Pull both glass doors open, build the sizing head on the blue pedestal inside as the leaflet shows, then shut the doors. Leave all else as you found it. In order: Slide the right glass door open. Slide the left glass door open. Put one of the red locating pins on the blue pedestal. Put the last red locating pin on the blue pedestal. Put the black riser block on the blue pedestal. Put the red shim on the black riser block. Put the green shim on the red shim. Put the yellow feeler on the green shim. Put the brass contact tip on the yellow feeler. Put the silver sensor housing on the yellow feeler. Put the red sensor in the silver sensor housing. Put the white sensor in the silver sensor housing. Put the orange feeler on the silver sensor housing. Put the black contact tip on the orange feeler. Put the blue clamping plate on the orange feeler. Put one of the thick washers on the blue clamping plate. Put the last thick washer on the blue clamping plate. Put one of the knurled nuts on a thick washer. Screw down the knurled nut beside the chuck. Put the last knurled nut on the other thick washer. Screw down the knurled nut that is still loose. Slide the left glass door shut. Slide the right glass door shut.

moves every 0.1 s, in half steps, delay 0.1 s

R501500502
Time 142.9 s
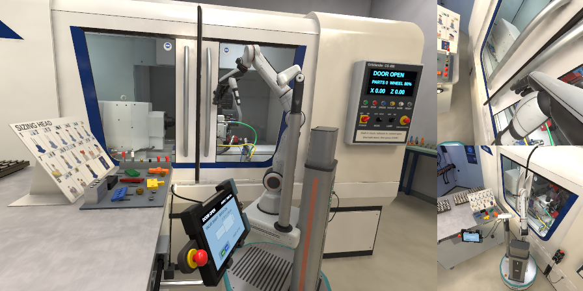C512 R512503565501600500418501558136t521485675i530648677m506649678r482650673l460647646e601520529

E510499
E534497
E568494
E600492
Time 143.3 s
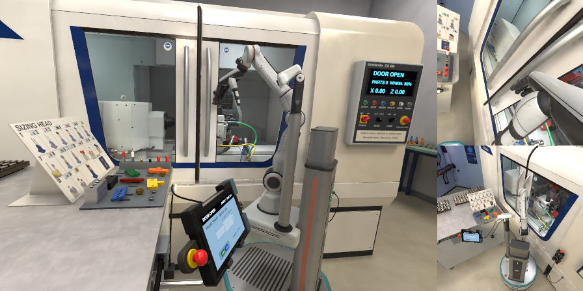C512 R512503565501600500418501558136t521485675i530648677m506649678r482650673l460647646e601520529

E621490
E626490
E613491
E583493
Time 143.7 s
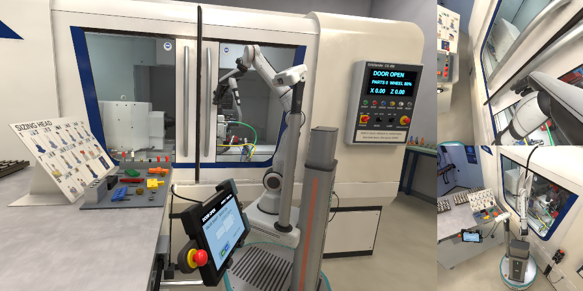C512 R512503565501600500418501558136t521485675i530648677m506649678r482650673l460647646e601520529

hold
hold
hold
hold
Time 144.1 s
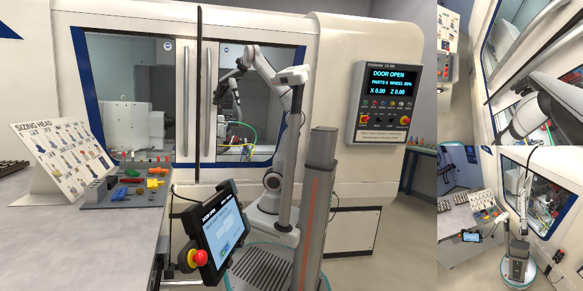C512 R512503565501600500418501558136t521485675i530648677m506649678r482650673l460647646e601520529

hold
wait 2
R495498479500492500500
R490498456500484500500
R482500432500474500500
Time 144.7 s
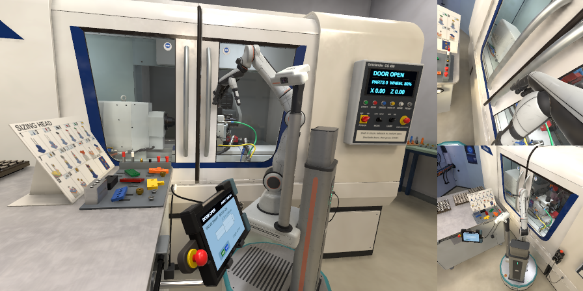C512 R511503563501600500417501556136t521485675i530648677m506649678r482650673l460647646e602520530

R480500419500468500500
R482500432497472501500
R488500455497482501500
R494500481497492501500
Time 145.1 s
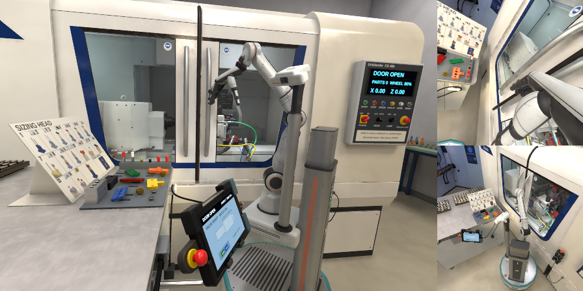C512 R508503548501600501408500538136t521484675i530648677m506649678r482650673l460647646e603520534

hold
hold
hold
hold
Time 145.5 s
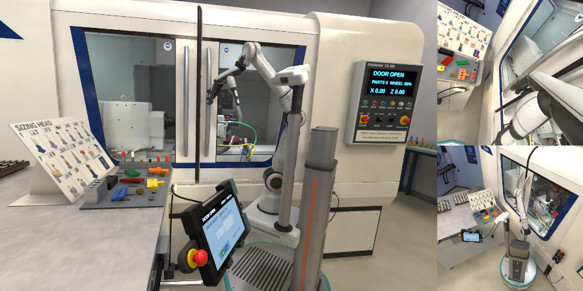C512 R507503545501600500406501535136t521484675i530648677m506649678r482650673l460647646e602520534

hold
hold
R501498503
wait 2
R502500501
hold
R502496501
R502488501e500488500
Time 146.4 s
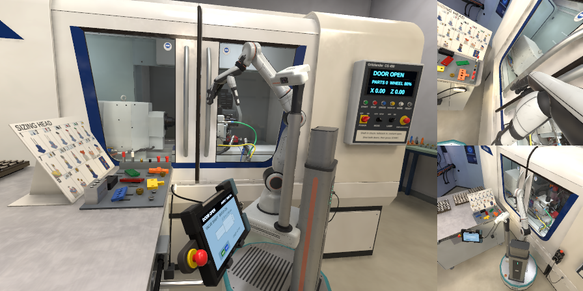C512 R507503545501600500406501535136t521484675i530648677m506649678r482650673l460647646e602520534

R499480502e503478499
R501472503e503470499
R501466503e500464500
R502458501e497460501
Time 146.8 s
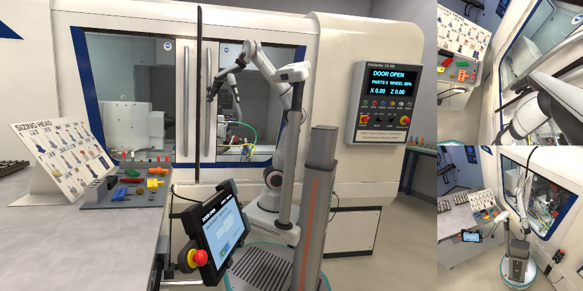C512 R507498545501600500406501535136t521484675i530648677m506649678r482650673l460647646e602516534

R500450500e493458501
R500448500e488456501
R499456502e496458500
R501456503e498458499
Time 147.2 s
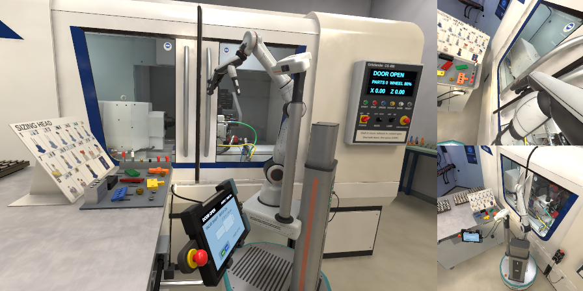C512 R507488545500600500406500535136t521484675i530648677m506649678r482650673l460647646e601507534

R502458501e500458500
R502458501e500458500
R499458502e500458500
R501456503e498458499
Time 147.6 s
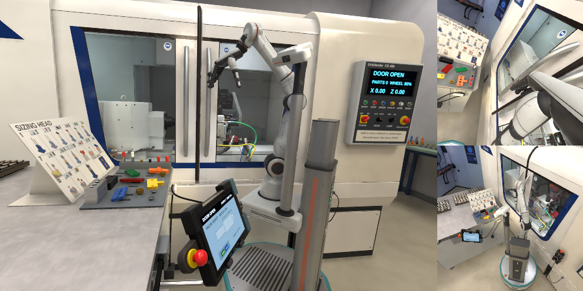C512 R507480545501600500406501535136t521484675i530648677m506649678r482650673l460647646e601498534

R502460501e500458500
R502462501e503460499
R500462500e503460499
R501456503e498458499
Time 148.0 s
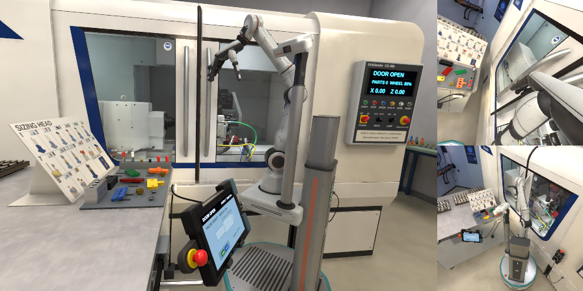C512 R507471545501600500406501535136t521484675i530648677m506649678r482650673l460647646e601489534

R501458503e500458500
R501460503e503458499
R500460500e500460500
R502458501e500460500
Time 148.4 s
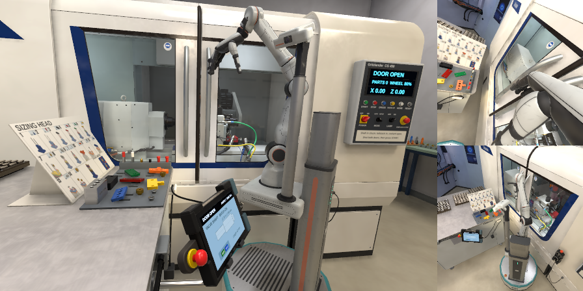C512 R507461545501600500406501535136t521484675i530648677m506649678r482650673l460647646e601480534

R502458501e502458501
R501458503e500458500
R499456502e498458499
R499458502e500458500
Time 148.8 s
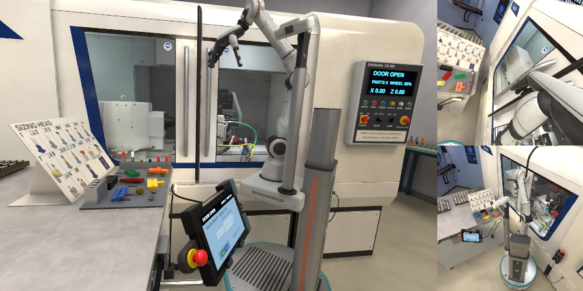C512 R507453545501600500406501535136t521484675i530648677m506649678r482650673l460647646e601471534

R502458501e502458501
R502460501e503460499
R502460501e503460499
R501460503e500460500
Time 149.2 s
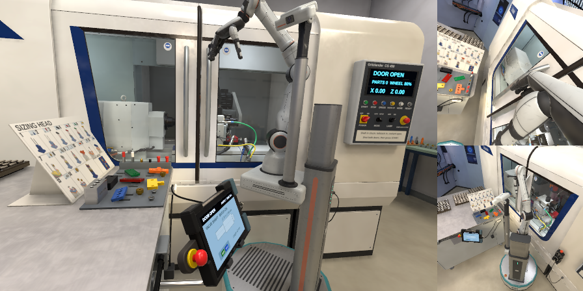C512 R507443545501600500406501535136t521484675i530648677m506649678r482650673l460647646e601462534

R501458503e500458500
R501458503e500458500
R502458501e500458500
R502458501e500460500
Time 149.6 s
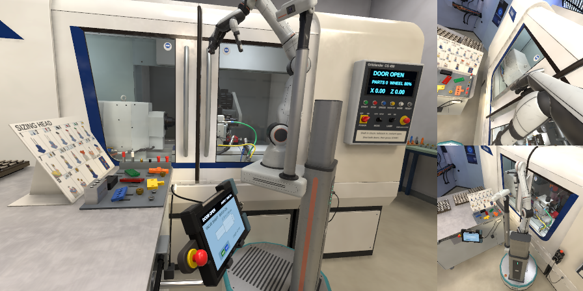C512 R507435545501600500406501535136t521484675i530648677m506649678r482650673l460647646e601453534

R500462500e503460499
R499468502e512460499
R501478503e513470498
R504486502e507482499
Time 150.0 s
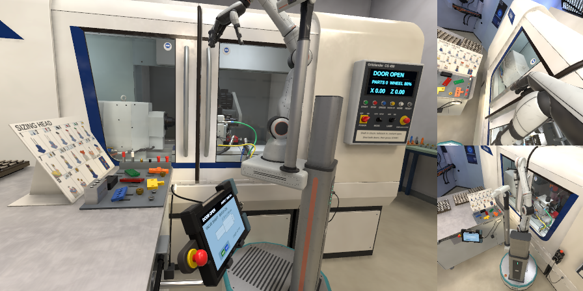C512 R507426545501600500406501535136t521484675i530648677m506649678r482650673l460647646e602444534

R502494501
hold
hold
R501498503
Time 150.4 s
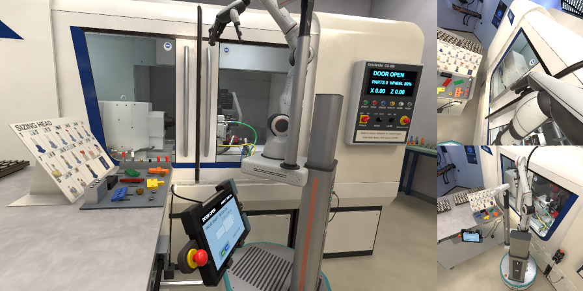C512 R507425545501600500406501535136t521484675i530648677m506649678r482650673l460647646e602442534

hold
B500501501
B502506508
B506517520
B511530535
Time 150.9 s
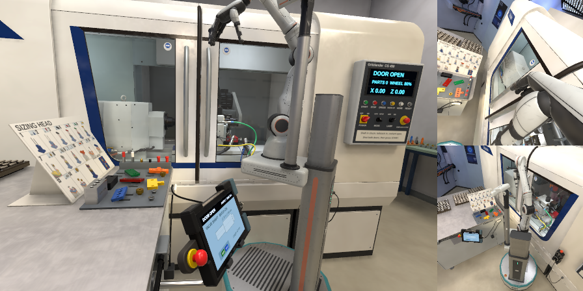C512 R506425544500600500406500534136t521484675i530648677m506649678r482650673l460647646e602442533

B514541548
B516550558
B517556565
B518559570
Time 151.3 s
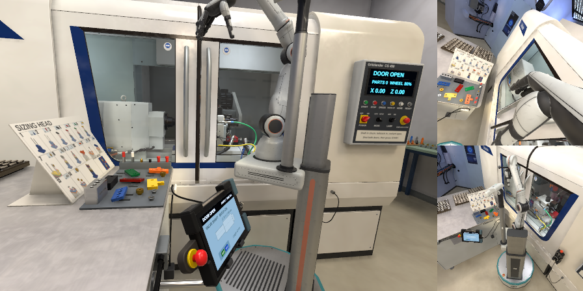C512 R491425521500600499402500521136t521484675i530648677m506649678r482650673l460647646e587442523

B518559570
B517557566
B516553562
B513543552
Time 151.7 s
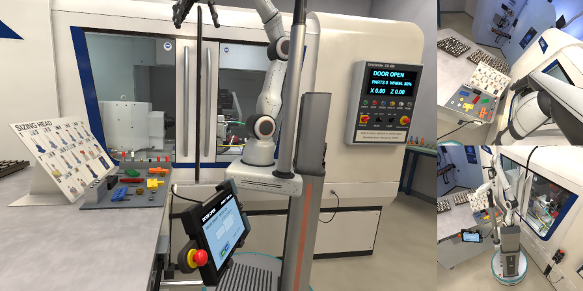C512 R474425482501600500400501500136t521484675i530648677m506649678r482650673l460647646e567442504

B511533541
B508523527
B504510512
hold
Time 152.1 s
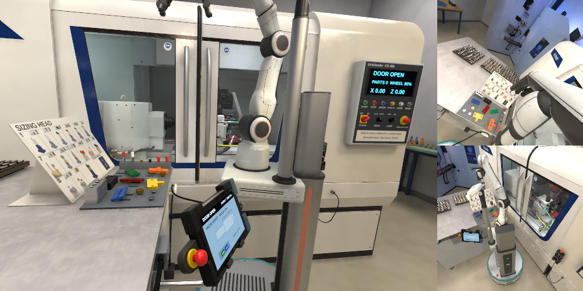C512 R468425456501600501401501488136t521484675i530648677m506649678r482650673l460647646e558442491

hold
hold
hold
hold
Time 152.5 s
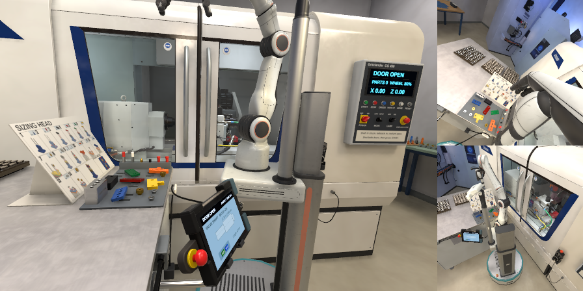C512 R468425456500600500401500487136t521484675i530648677m506649678r482650673l460647646e558442491

hold
hold
E496501
E482501
E458503
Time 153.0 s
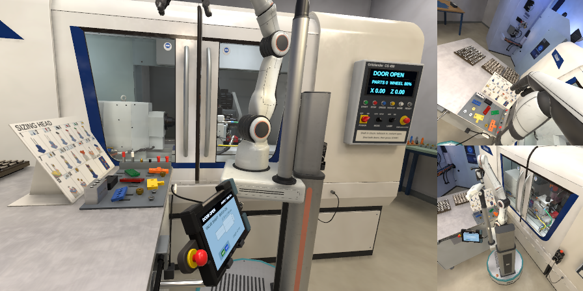C512 R468425456501600500401501487136t521484675i530648677m506649678r482650673l460647646e557442491

E430504
E403506
E378508
E357510
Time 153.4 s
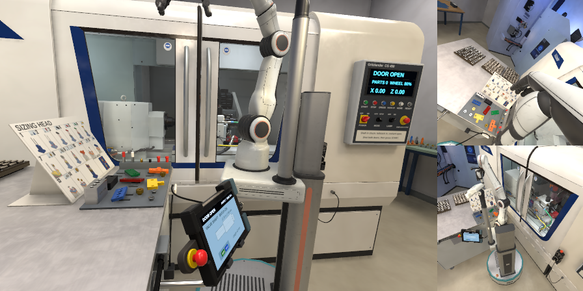C512 R468425456501600500401501487136t521484675i530648677m506649678r482650673l460647646e557442491

E341511
E331511
E327511
E330511
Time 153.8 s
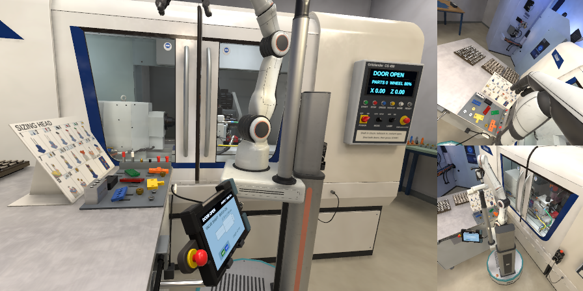C512 R468425456501600500401501487136t521484675i530648677m506649678r482650673l460647646e557442491

E338510
E354509
E374508
E398507
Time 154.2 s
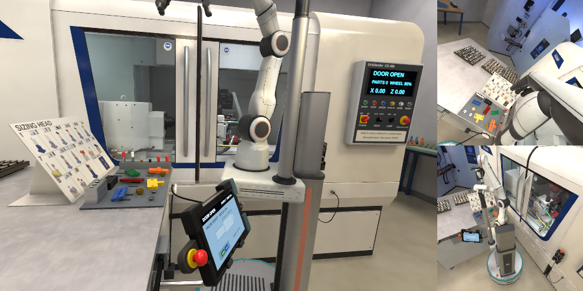C512 R468425456501600500401501487136t521484675i530648677m506649678r482650673l460647646e557442491

E425505
E455503
hold
hold
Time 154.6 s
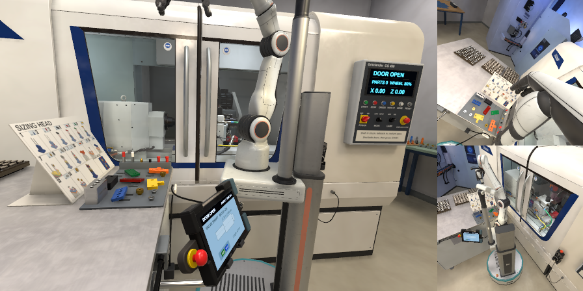C512 R468425456501600500401501487136t521484675i530648677m506649678r482650673l460647646e557442491

hold
hold
hold
hold
R489510515497512501500t500502501i500498501m500498500r500498500l500499501
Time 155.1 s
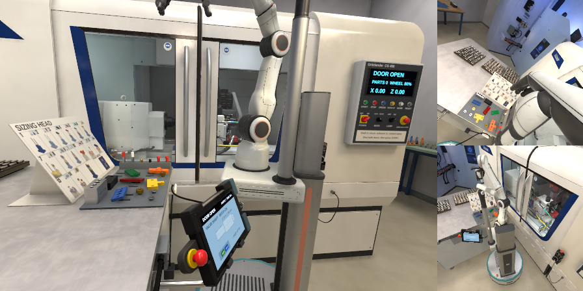C512 R468425456501600500401501487136t521484675i530648677m506649678r482650673l460647646e557442491

R479522529494526499500t500507501i500493501m500492500r500492500l500495503
R470532540491536500500t500511501i500488501m500488500r500488500l500492504
R461538549490546501500t500514501i500492500m500488500r500488500
R457544559489552503500t500512500i500496498m500488500r500488500l501493503
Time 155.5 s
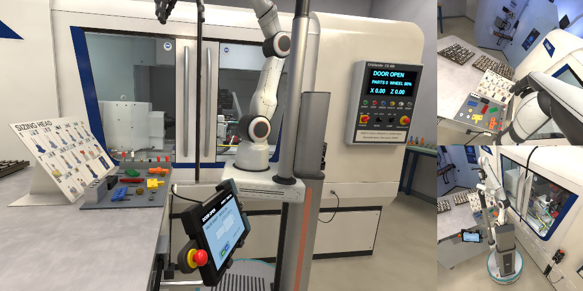C512 R463430462500600495400501508122t522494677i530636680m506639678r482639673l460640649e560443490

R457548563488556505500t500512500i500494499m500488500r500488500
R461550565487558506500t500511500i500490500m500488500r500488500l500495502
R465550565489558507500t500512500i500489500m500488500r500488500l500493503
R469552565493558508500t500511500i500489500m500488500r500488500l500488503
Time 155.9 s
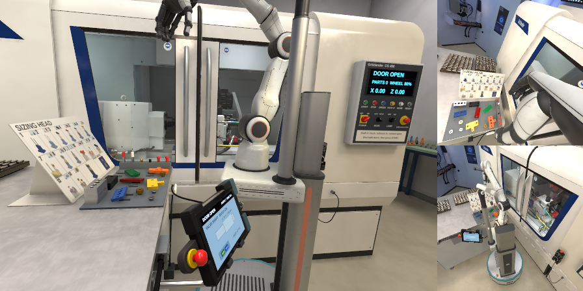C512 R453440475494599485412502548094t522510677i530627678m506624678r482624673l461634652e566444489

R475554568492558509500t500509500i500489500m500488500r500488500l500485502
R481554570494558510500t500509500i500489500m500488500r500488500l500485501
R488556574496560511500t500509500i500488500m500495500r500495500l500488500
R495556573496558511500t500501500i500500499m499500500r500497500l500495500
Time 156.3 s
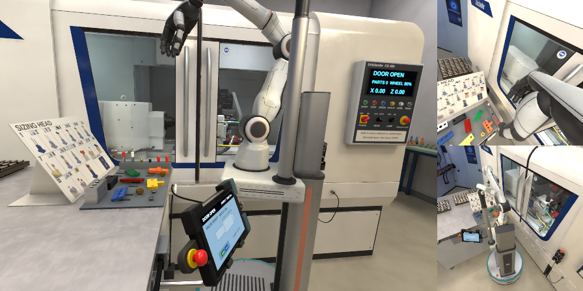C512 R448451487482597483436502577070t522521677i530614678m506610678r482610673l461617655e571446487

R500560576496560511500t500505499i500496499m500497499r500498500l500496500
R509558577498558512500t499500500i500497500m500497500r500498500
R514562580500558512500t500503500
R525562581502558513500t500502500i500499500
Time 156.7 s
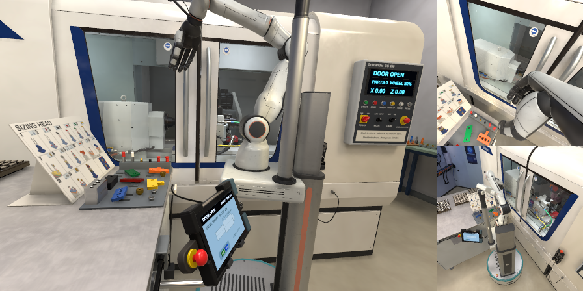C512 R448465506465593491480502598059t521526676i530607678m506606678r482606673l461609655e575447486

R529564581503560511500t501515498i500494499m500496499
R533562579505560512500t500501500i500499500m500499500
R534562573506558510500m500501500
R538562566506558510500
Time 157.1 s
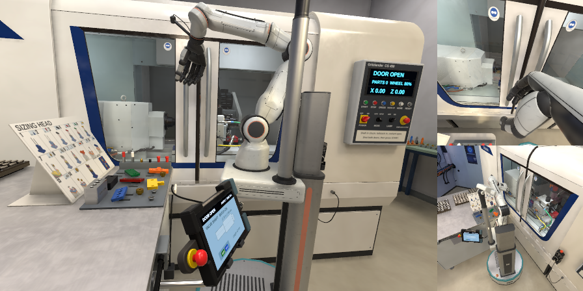C512 R454478524456589509523501597050t522533676i530604678m506604678r482606673l461609655e579449483

R540560562507560508500
R541558558509560508500
R543558554509560508500
R548558548511560509500
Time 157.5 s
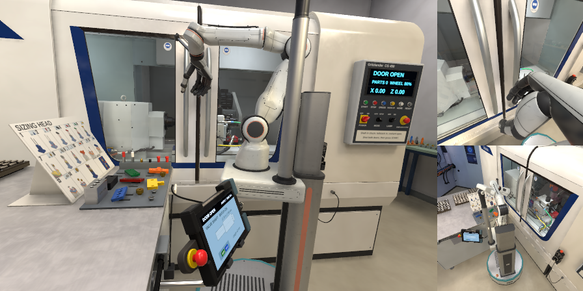C512 R463491538457584532562501579056t521528677i530605678m506605678r482606673l461609655e577448481

R549554544512558507500
R549554539511560504500
R551552536511560504500
R552552534512560502500
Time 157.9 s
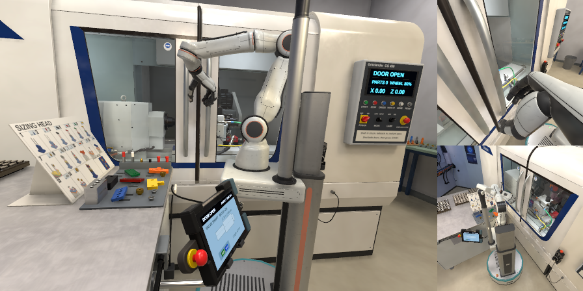C512 R474502549471579555589501545056t521528677i530605678m506605678r482606673l461609655e568445480

R551552536513558501500
R547554547512556500500
R539552557512550500500
R523544561507530500500
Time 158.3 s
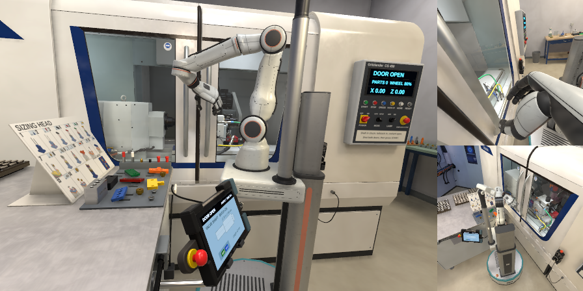C512 R486513559496572569600501506056t521528677i530605678m506605678r482606673l461609655e553441480

R507534564503512499500
R499528566
R497526565
R497522558
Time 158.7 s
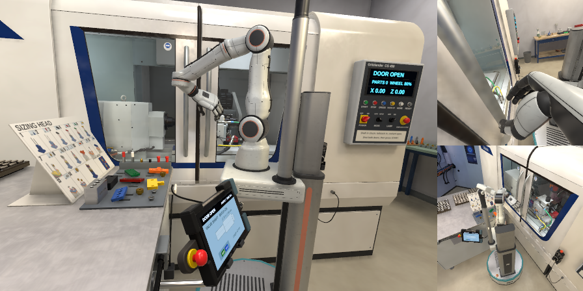C512 R488521573503571571600501495056t521528677i530605678m506605678r482606673l461609655e540440484

R496518551
R495512536
R497510526
hold
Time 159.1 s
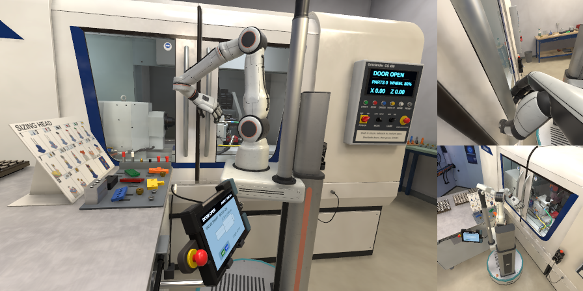C512 R487525583503571570600500496056t521528677i530605678m506605678r482606673l461609655e534441487

R501500503
R500498500
hold
hold
hold
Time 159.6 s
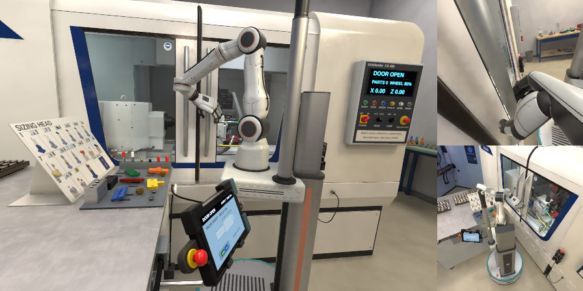C512 R487525584502571571600500496056t521528677i530605678m506605678r482606673l461609655e533441488

R501498498
R500498496
hold
hold
hold
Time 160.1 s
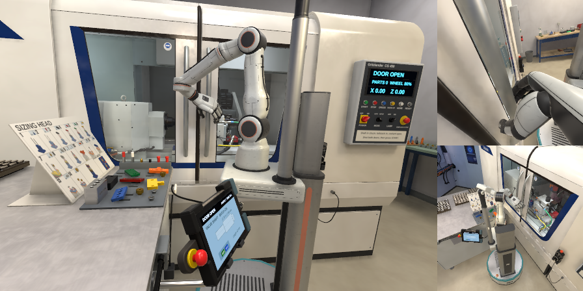C512 R487525583502571571600500496056t521528677i530605678m506605678r482606673l461609655e534441488

Rt500505500i500495500m500495500r500494500l500495500
Rt500510500i500489500m500489500r500489500l500489500
Rt500504500i500498500m500499500r500495500l500495500
Rt501514497i500494499m500497499r500496500l500495500
Rt500502500i500497500m500496500r500498500l500497500
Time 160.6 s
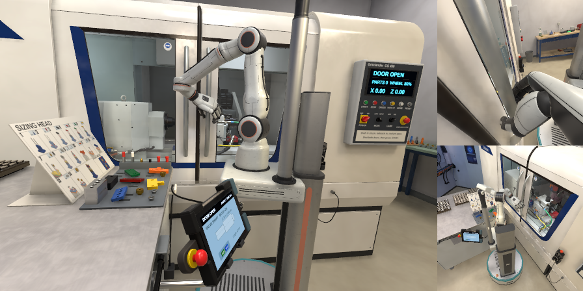C512 R487525583502571571600500496043t521535676i530599678m506600678r482598673l461601655e533441488

Rt500504500i500496500m500497500
Rt501513497i500491498m500495499
Rt502527492i500485496m500492498
Rt501520494i500489497m500493498r500495500l500495500
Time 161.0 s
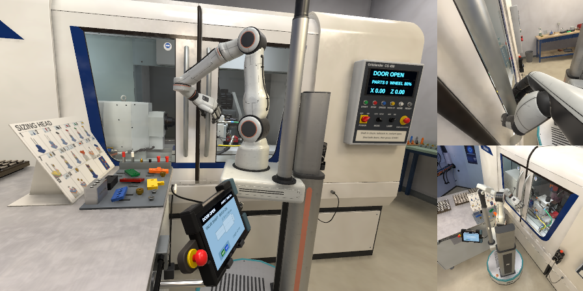C512 R487525583502571571600500496030t522543675i530593677m506595677r482595673l461598655e533441488

Rt499491502i500508502m500502501r499500500l501500500
R514498496t498486503r500501500l500501500
R522498499500502500500t498485503l500503500
R536498505t499493501
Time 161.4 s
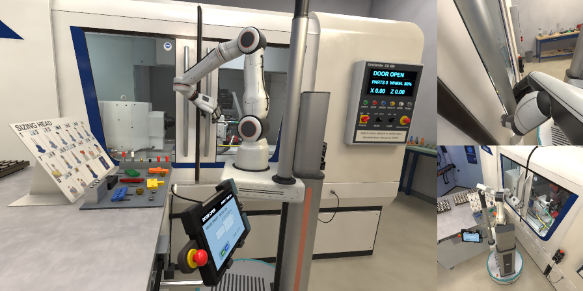C512 R487525584503571571600500496030t522541676i530592677m506593677r482594673l461597655e533441488

R560500509500504500500t500501500
R586500510500508500500
R612502514500510500500t503519499
R635502518500512500500t505534499
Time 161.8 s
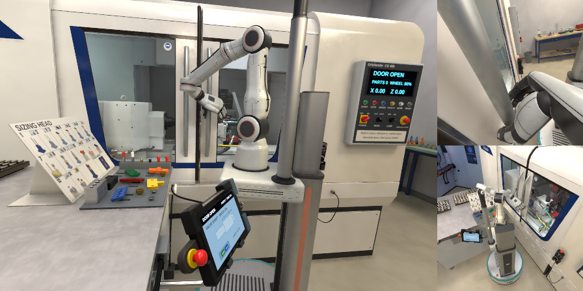C512 R498524585504570571600500494068t516505676i530594678m506594677r482595673l461598655e539440485

R646504519500514500500t508549499
R645506521499512502500t510555497
R636506520499512502500t511554494
R628502518500514500500t510543492
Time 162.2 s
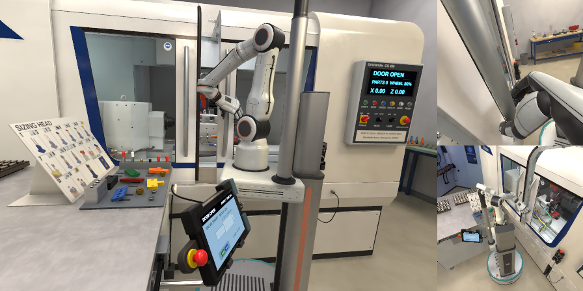C512 R522524588509570571599500488049t517524678i530594678m506594677r482595673l461598655e549441475

R621498514500512500500t506529492
R617496509500512500500t502516494
R616494506501512498500t499506497
R616494506501512498500t498501499
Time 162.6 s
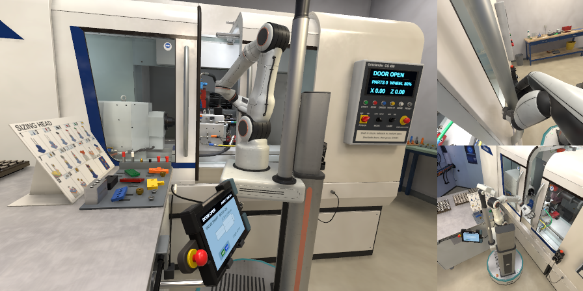C512 R551525593513571569598501480015t527558673i530594678m506594677r482595673l461598655e550442467

R618496507501512498500t497500499
R622498508501514498500t497501499
R622498508501514498500t497506499
R626498510501512498500t498511498
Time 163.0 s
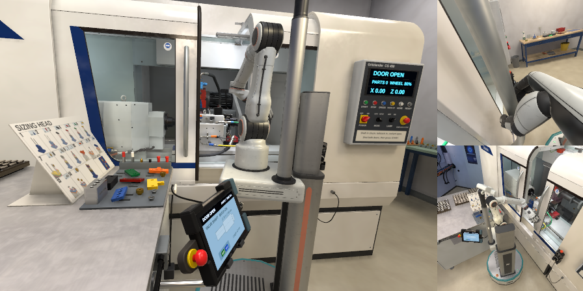C512 R574525596518571568596500473036t523537676i530594678m506594677r482595673l461598655e544443463

R628500509501512498500
R631500508501512498500t500518497
R630500510500512500500t501520497
R626500510502512501500t501520497
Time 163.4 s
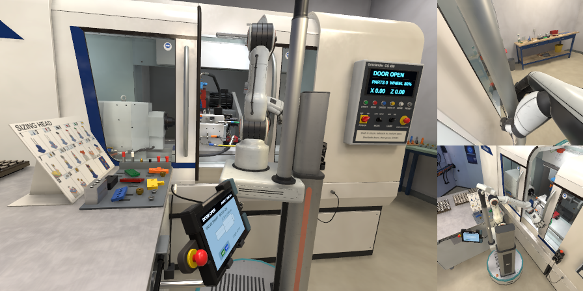C512 R599525599524571566594499466039t520534677i530594678m506594677r482595673l461598655e539441470

R624500509503510499500t502519497
R622500508503510499500t502517497
R624498509501512498500
R618498507501512498500
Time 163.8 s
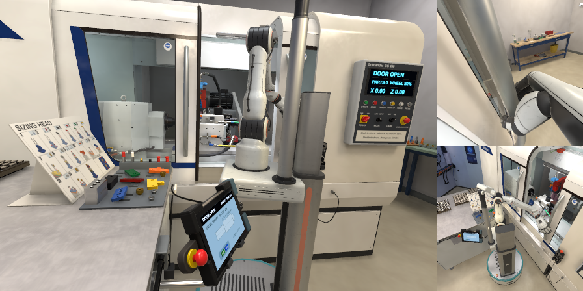C512 R620525602527571565592500461034t521539676i530594678m506594677r482595673l461598655e540440481

R603498506503510499500
R578498501503506499500t502515498
R555496497501504498500t501512498
R531496495t500509498
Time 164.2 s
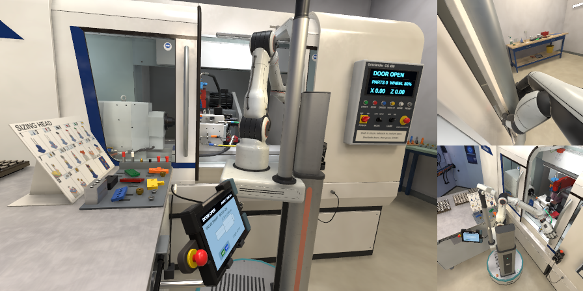C512 R642525606531571563590500455028t523545676i530594678m506594677r482595673l461598655e545441492

R512496491503502499500t498505499
Rt498503499
R500496493t497501499
Rt497501499
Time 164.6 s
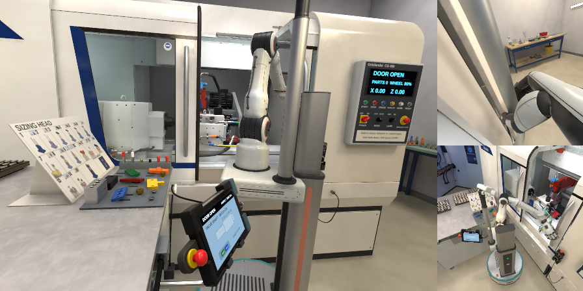C512 R645525605533571563589500454028t524545676i530594678m506594677r482595673l461598655e547441494

Rt496495500i500504501m500505501r500504500l500504500
R496496495t497487500i500510500m500510500r500510500l500510500
Rt497485500i500510500m500510500r500510500l500510500
R497498498t500488500i500506500
R498498496
